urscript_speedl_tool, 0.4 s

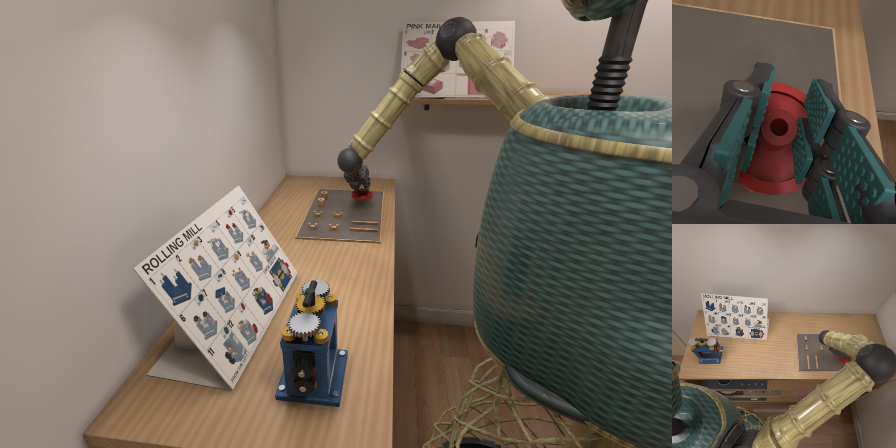R 99 539 1444, 24 67 71, 94 1 -33, 25. Base. Camera 624, -1 44 90, 100 1 0

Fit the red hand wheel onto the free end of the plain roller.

speedl(in_tool([-0.114, 0.030, -0.163, 0.02, -0.36, -0.02]), a=5)
rq_move(220)
set_base([0.000, 0.000, 0.000])
